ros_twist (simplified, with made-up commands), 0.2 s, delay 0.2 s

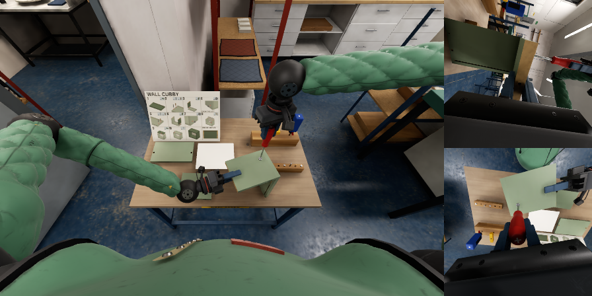R 514 -161 405, 0 -1 -100, -33 94 -1, 27. L 447 -65 231, 34 -94 1, 0 1 100, 16. Base. Head 0 54. Camera 136 -1 859, 57 0 -82, 0 -100 0

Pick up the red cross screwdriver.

right_twist: {linear: {x: 0.001, y: -0.008, z: -0.018}, angular: {x: 0.05, y: 0.01, z: 0.00}}
right_gripper: {position: 0.000}
left_twist: {linear: {x: 0.000, y: 0.000, z: 0.000}, angular: {x: 0.00, y: 0.00, z: 0.00}}
left_gripper: {position: 0.000}
cmd_vel: {linear: {x: 0.000, y: 0.000}, angular: {z: 0.00}}
head: {pan: 0.00, tilt: 0.00}
